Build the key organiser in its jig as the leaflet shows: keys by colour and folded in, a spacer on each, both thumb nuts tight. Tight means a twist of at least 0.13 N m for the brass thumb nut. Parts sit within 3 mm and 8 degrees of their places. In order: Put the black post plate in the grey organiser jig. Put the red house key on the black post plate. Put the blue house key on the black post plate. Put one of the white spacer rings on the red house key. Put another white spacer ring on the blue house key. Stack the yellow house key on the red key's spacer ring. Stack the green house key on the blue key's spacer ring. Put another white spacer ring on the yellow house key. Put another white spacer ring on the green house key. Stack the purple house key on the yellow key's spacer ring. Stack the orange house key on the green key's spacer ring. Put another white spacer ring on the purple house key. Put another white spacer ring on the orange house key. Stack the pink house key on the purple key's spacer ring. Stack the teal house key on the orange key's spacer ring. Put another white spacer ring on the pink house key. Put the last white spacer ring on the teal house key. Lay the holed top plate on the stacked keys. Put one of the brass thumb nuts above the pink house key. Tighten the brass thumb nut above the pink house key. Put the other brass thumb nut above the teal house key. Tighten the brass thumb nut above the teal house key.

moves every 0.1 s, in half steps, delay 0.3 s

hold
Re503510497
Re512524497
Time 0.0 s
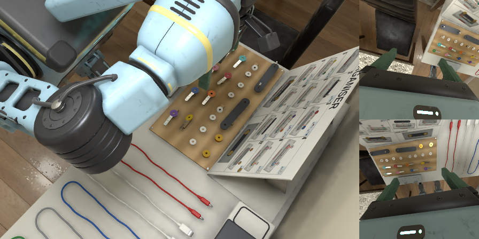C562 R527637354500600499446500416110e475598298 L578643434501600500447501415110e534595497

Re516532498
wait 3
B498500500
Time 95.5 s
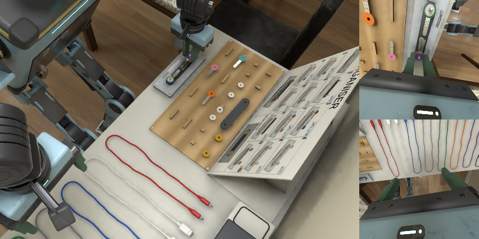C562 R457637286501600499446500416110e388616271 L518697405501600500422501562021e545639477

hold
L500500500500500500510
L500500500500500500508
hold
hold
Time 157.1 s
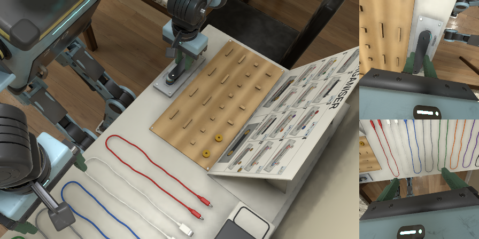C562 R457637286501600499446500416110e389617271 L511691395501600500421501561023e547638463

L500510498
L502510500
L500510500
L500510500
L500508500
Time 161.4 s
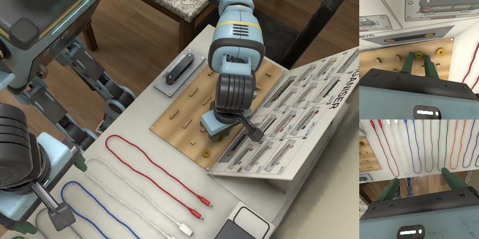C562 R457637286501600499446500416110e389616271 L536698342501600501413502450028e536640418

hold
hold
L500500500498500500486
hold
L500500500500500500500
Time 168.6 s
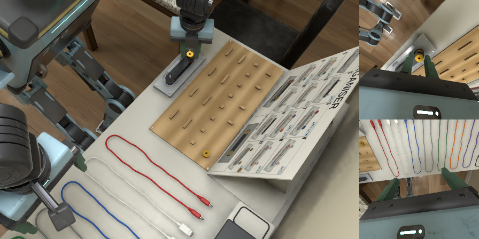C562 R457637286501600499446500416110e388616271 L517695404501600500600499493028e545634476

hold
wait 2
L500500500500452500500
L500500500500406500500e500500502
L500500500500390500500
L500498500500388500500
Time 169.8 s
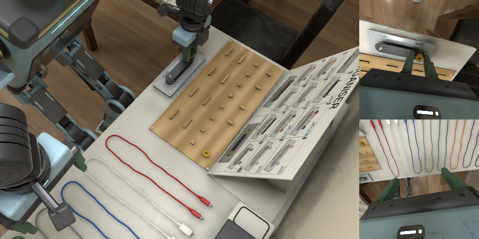C562 R457637286501600499446500416110e388616271 L517694404501600500544499590026e545635476

L500500500500388500500
L500500500500388502500e500500500
L500500500500388502500
L500500500500388500500
L500500500500388500500e500500498
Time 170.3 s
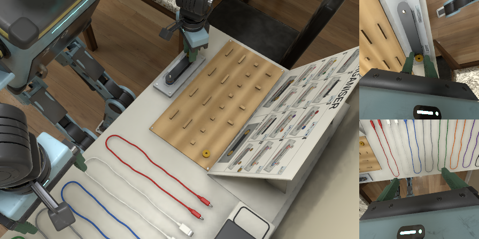C562 R457637286501600499446500416110e388616271 L517695405501600500443501582026e545636476

L500498500500390500500
L500500500500390502500
L500500500500388502500
L500500500500388500500e500498498
L500500500500388500500
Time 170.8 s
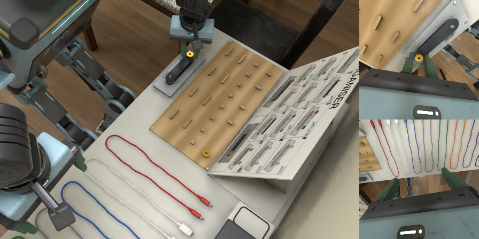C562 R457637286501600499446500416110e388616271 L517694405501600500400501491026e545637477

L500500500500388500500
L500500500500388502500
L498500500500388502500e500500498
L500500500500388500500
L500500500500390500500
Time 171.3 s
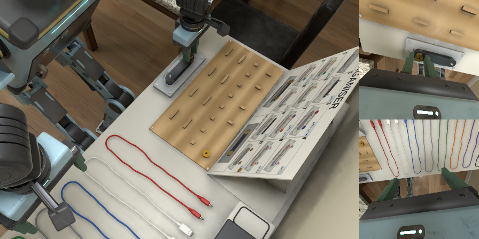C562 R457637286501600499446500416110e388616271 L517694405501600500459500409026e545638477

L500500500500388500500e500502502
L500500500500396500500
L500500500500436500500
L500500500500478500488
hold
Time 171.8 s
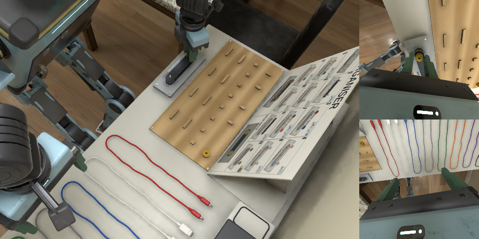C562 R457637286501600499446500416110e388616271 L517694405501600500558499419026e545638477

hold
L500500500500500500491
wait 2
L500500500500548500500
L500502500500596500500e500496498
L500502500500610500500
L500502500500610500500
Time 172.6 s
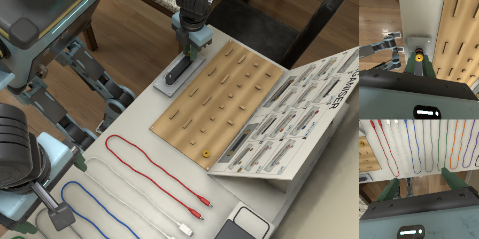C562 R457637286501600499446500416110e388616271 L517694405501600500563499422019e545638477

L500502500500612500500e501492498
L500502500500612500500
L500502500500612500500
L500502500500612500500
L500502500500612500500e500494500
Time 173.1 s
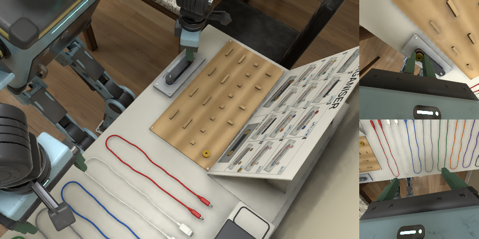C562 R457637286501600499446500416110e389617271 L517694405501600500464500407019e545637476

L500502500500612500500
L500502500500612500500
L500502500500610500500e500498500
L500502500498612500500
L500502498498612500500
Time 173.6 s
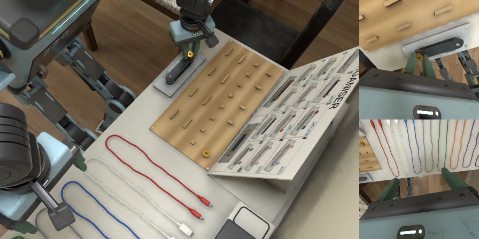C562 R457637286501600499446500416110e389616271 L517694405501600501401501486019e545637476

L500502498500612500500e501496498
L500502500500612500500
L500502500500610500500
L500502500500610498500e502492500
L500502498498612500500
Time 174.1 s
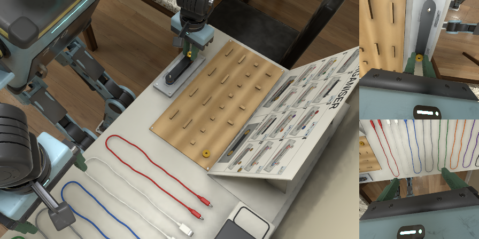C562 R457637286501600499446500416110e388616271 L517694405501600501439500579019e545636476

L500502498500612500500
L500502500500612500500
L498502500498612500500e499494502
L498502500498612500500
L500502500500612500500
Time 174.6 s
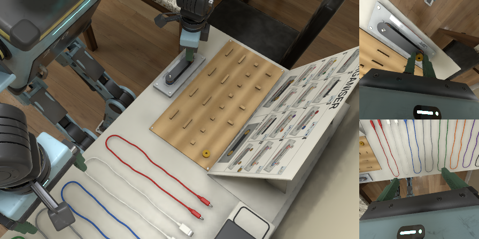C562 R457637286501600499446500416110e389617271 L518694405501600501539499592019e545635476

L500502500500612500500
L500502500500604500510e500496500
L500502500500564500507
L500502500500522500500
L500500500
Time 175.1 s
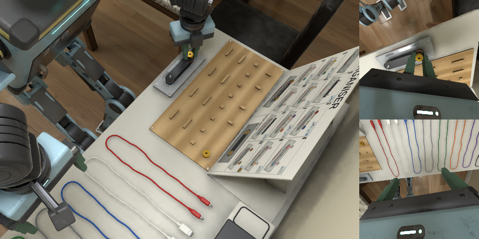C562 R457637286501600499446500416110e389616271 L517694405501600500599499512019e545634476

hold
hold
L500500500500452500500
L500500500500406500500
L500500500500390500500e500500502
L500500500500388500500
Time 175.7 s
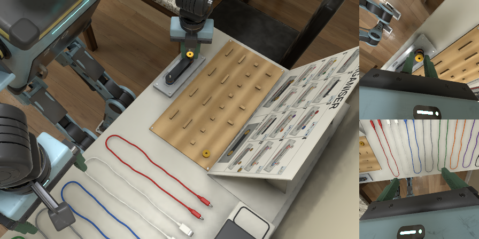C562 R457637286501600499446500416110e389616271 L517695405501600500600499497026e545634476

L500498500500388500500
L500500500500388500500e500500502
L500500500500388500500
L500500500500390500500
L500500500500388500500
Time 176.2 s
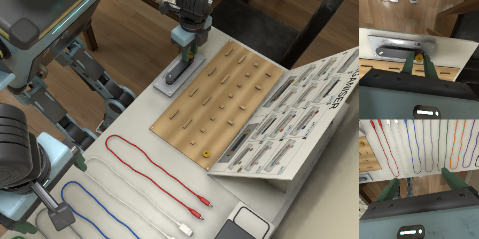C562 R457637286501600499446500416110e389616271 L517695405501600500553499585026e545635476

L500500500500388500500e500498500
L500500500500388500500
L500500500500390500500
L500500500500390502500e500500500
L500500500500388502500
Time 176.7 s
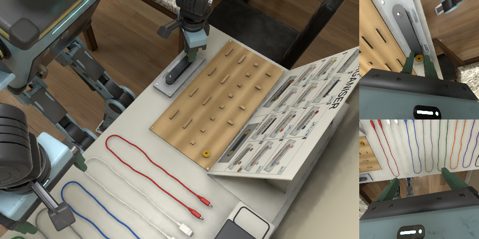C562 R457637286501600499446500416110e388616271 L517695405501600500452501588026e545635476

L500500500500388500500
L500500500500388500500
L500500500500388500500e500500500
L500500500500388500500
L500500500500390502500
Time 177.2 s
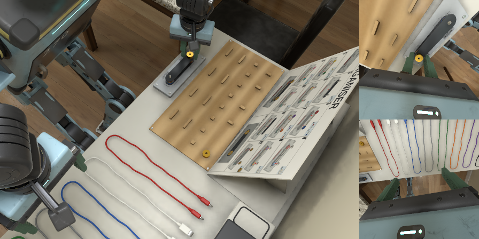C562 R457637286501600499445500416110e389616271 L517695405501600500400501501026e545637476

L500500500500388502500e500500500
L500500500500388500500
L500498500500388500500
L500500500500388500500
L500500500500390500500e500502498
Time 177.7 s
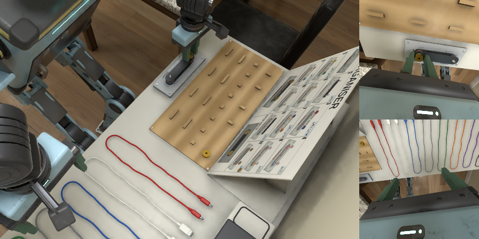C562 R457637286501600499446500416110e389616271 L517695405501600500450501413026e545637476

L500500498500388500500
L500500500500396500500
L500500500500436500500
L500500500500478500488
hold
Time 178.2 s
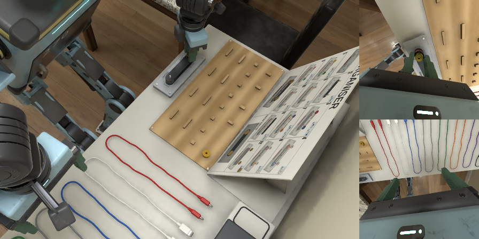C562 R457637286501600499446500416110e389616271 L517694404501600500550500414026e545638476

L500500500500500500500
hold
hold
hold
L500500500500546500490e500492502
L500502500500594500500
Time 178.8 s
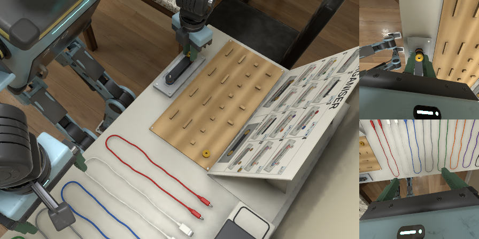C562 R457637286501600499446500416110e389616271 L517694404501600500566499425019e545639476

L500502500500610500500
L500502500500612500500e500496500
L500502500500612500500
L500502500500610500500
L500502500500612500500e500498500
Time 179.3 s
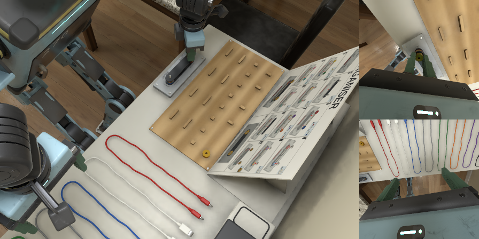C562 R457637286501600499446500416110e388616271 L517694405501600500494500400019e545637476

L500502500500612500500
L500502500500612500500e500496500
L500502500500612500500
L500502500500612500500
L500502500500612500500e500496498
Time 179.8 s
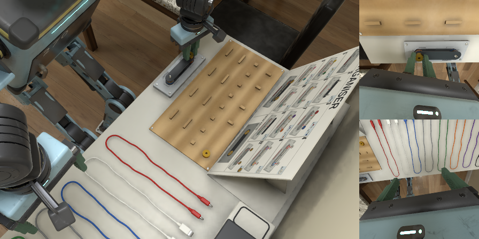C562 R457637286501600499446500416110e388616271 L517694405501600500410501456019e545637476

L500502500500612500500
L498502500500610500500
L498502500500610500500e502492500
L500502498500612500500
L500502498500612500500
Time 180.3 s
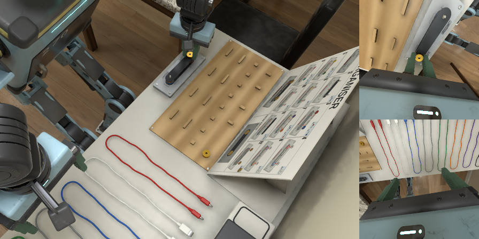C562 R457637286501600499446500416110e388616271 L518695405501600500417501556019e545636476

L500502498498612500500
L498502500498612500500e499494502
L498502500500612500500
L500502498500612500500
L500502498500612500500
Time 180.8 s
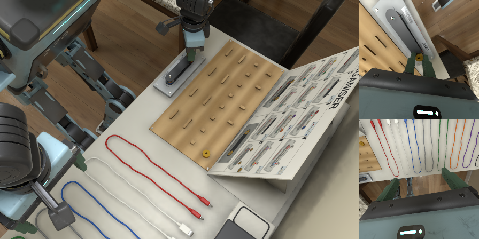C562 R457637286501600499446500416110e389616271 L518695405501600500508500600019e545635476

L500502498498612500500e500494498
L500502500498612500500
L500502500498612500500
L500502500500604500510
L500502500500564500507
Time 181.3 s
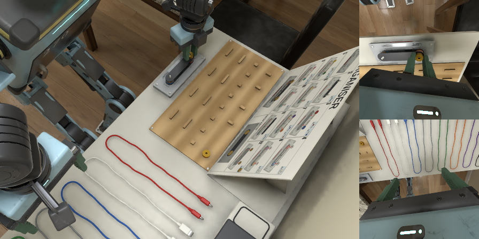C562 R457637286501600499446500416110e389617271 L517695405501600500591499542019e545634476

hold
hold
L500500500500500500500
hold
hold
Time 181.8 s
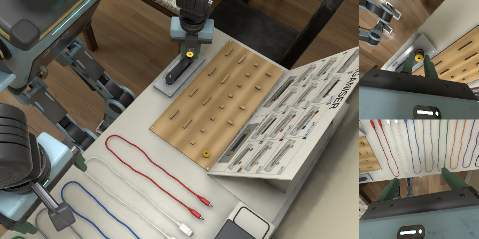C562 R457637286501600499446500416110e389617271 L517695405501600500600499493026e545635476

L500500500500452500500e500496500
L500500500500406500500
L500500500500390500500
L500500500500388500500e500498500
L500498500500390500500
L500498500500388500500
L500500500500388500500
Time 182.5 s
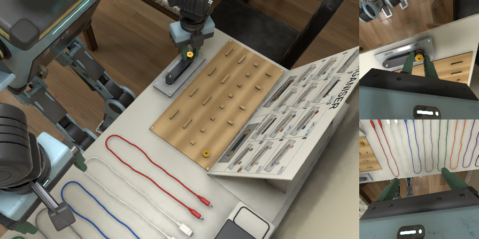C562 R457637286501600499446500416110e389616271 L517695405501600500583499556026e545635476

L500500500500388500500e500500500
L500500500500390500500
L500500500500390500500
L500500500500388502500e500500500
L500500500500388502500
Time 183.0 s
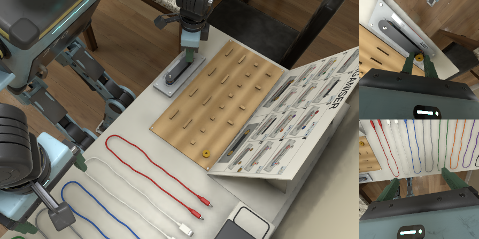C562 R457637286501600499446500416110e388616271 L517695405501600500492500600026e545635476

L500500500500388500500
L500500500500388500500
L500500500500390500500e500500500
L500500500500388502500
L500500500500388502500
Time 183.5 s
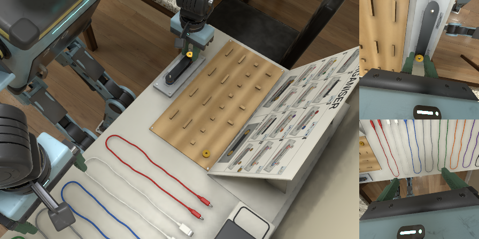C562 R457637286501600499446500416110e389616271 L517695405501600500409501542026e545637476

L500500500502388500500e501502498
L500500500502388500500
L500500500500388500500e500500500
L500500500500388500500
L498500500500390500500
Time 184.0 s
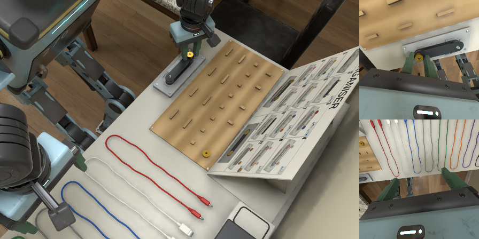C562 R457637286501600499446500416110e388616271 L517695405501600501419501442026e545637476

L498500500500388500500e500498502
L500500500500388500500
L502500500500388500500
L500500500500396500500
L500500500498436500500
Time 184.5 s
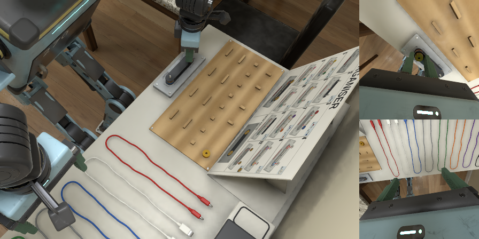C562 R457637286501600499446500416110e388616271 L517695405501600501511500401026e545637476

L500500500498478500488
L500500500
hold
hold
hold
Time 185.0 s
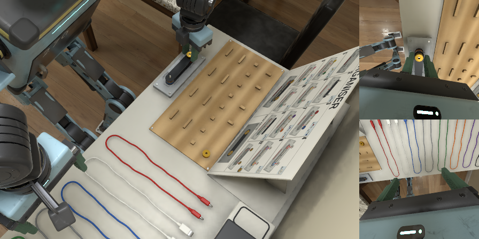C562 R457637286501600499446500416110e388616271 L517695405501600500566499425020e545639477

hold
L500500500500548500490e500494498
L500500500500594500500
L500502500500610500500
L500502500500610500500e501492498
L500502500500612500500
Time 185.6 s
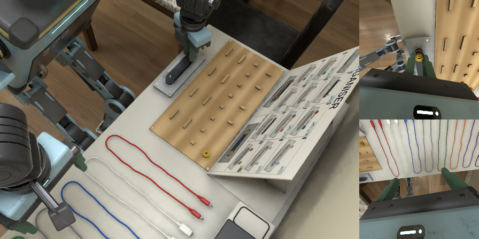C562 R457637286501600499446500416110e388616271 L517695405501600500545500411019e545638477

L500502500500612498500
L500502500500612498500
L500502500500612500500e500494498
L500502500500610500500
L500502500500612500500
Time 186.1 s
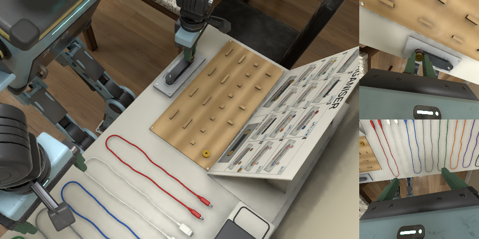C562 R457637286501600499446500416110e389616271 L517695405501600500436501423019e545637476

L500502500500612500500e500498500
L500502500500612500500
L500502500500610500500
L500502500500610500500e502492500
L500502500500612500500
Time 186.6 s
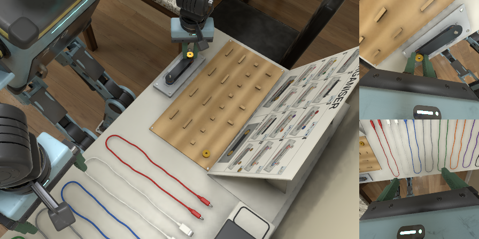C562 R457637286501600499446500416110e388616271 L517695405501600501402501518019e545636476

L500502500498612500500
L500502500498612500500
L500502498500612500500e500496498
L500502498500612500500
L500502500500612500500
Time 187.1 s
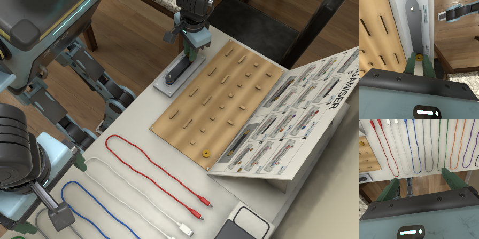C562 R457637286501600499446500416110e389617271 L518695405501600500466500594019e545636476

L498502500498612500500e500494500
L498502500498612500500
L498502500500612500500
L498502499500612500500
L498502499498610500500e498498500
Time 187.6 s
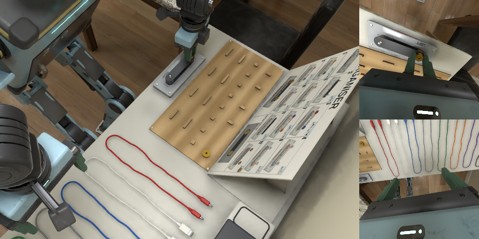C562 R457637286501600499445500416110e389617271 L518695405501600500566499575019e545634476

L500502500498604500510
L500502500500566500507
hold
hold
hold
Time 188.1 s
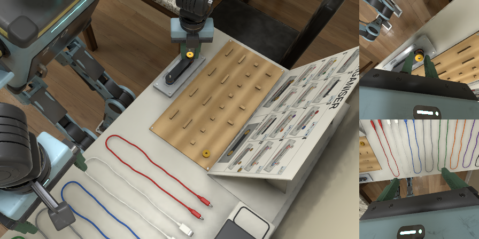C562 R457637286501600499446500416110e388616271 L517695405501600500600499494027e545634476

hold
L500500500500454500500
L500500500500406502500e500500502
L500500500500390502500
L500498500500388500500
L500498500500388500500e500496498
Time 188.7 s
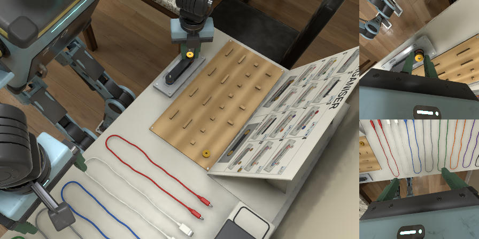C562 R457637286501600499446500416110e388616271 L517695405501600500596499527026e545634476

L500500500500390500500
L500500500500388500500
L500500500500388500500
L500500500500390500500e500500498
L500500500502388500500
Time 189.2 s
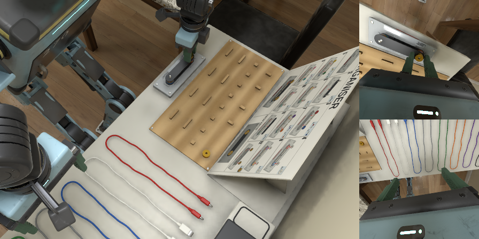C562 R457637286501600499446500416110e389616271 L517695405501600500523500597026e545635476

L500500500502388500500
L500500500500390500500e500502500
L500500500500388500500
L500500500500388502500
L498502500500388502500e500502502
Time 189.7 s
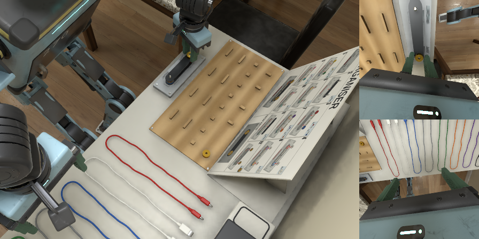C562 R457637286501600499446500416110e388616271 L517695405502600500427501569026e545636476

L500500500500388500500
L500498500500388500500
L500500500500388500500
L500500500500388500500e500498500
L500500500500388500500
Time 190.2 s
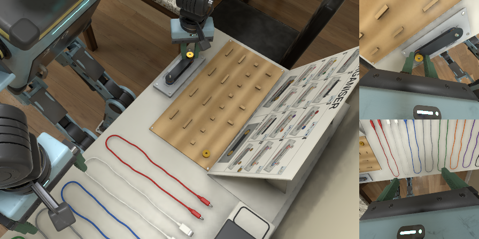C562 R457637286501600499446500416110e389616271 L517695405501600500405501470026e545637476

L500500500500388500500
L500500500500388500500
L500500500500390502500e500498500
L500500500500388500500
L500500500500388500500
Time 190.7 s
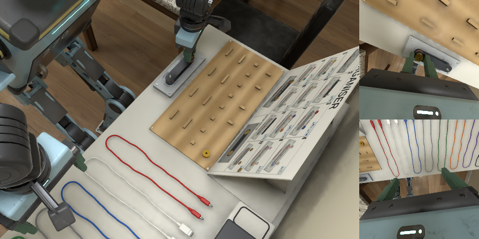C562 R457637286501600499446500416110e389616271 L517695405501600500480501402026e545638476

L500500500500396500500
L500500500500436500500
L500500500500478500484
hold
L500500500
